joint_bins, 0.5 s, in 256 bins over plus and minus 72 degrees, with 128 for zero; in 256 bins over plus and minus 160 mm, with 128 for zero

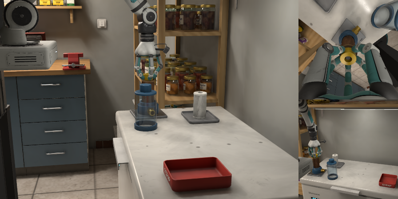R joints -15 31 109 0 39 -157, 549 129 178, 0 0 -100, -99 15 0, 35, tips 0 -27 147, 27 -9 146, 14 20 146, -15 20 146, -23 -7 146. Torso joints 818. Base. Camera 315 -1400 445, 15 96 -23, 99 -16 0

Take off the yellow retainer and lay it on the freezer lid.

128 124 128 128 132 128 32 128 128 128 128 128 128 128 128 128 128 129 128 128 128 128 128 128 128 128
